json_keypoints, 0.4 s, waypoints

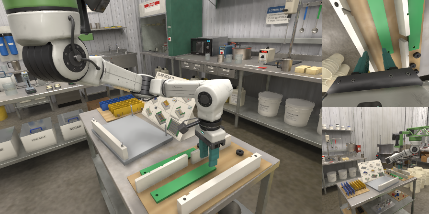R 679 -169 112, 0 0 -100, 17 99 0, 40. Base. Camera 301 -525 526, 46 79 -39, 84 -53 -7
{"arm": {"points": [678.8, -169.2, 232.2, 673.5, -198.3, 112.1, 683.5, -139.5, 112.2]}, "base": [0.0, 0.0, 0.000]}

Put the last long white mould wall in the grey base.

{"arm": {"points": [702.4, -218.9, 223.1, 701.6, -248.7, 103.1, 703.2, -189.1, 103.1]}}
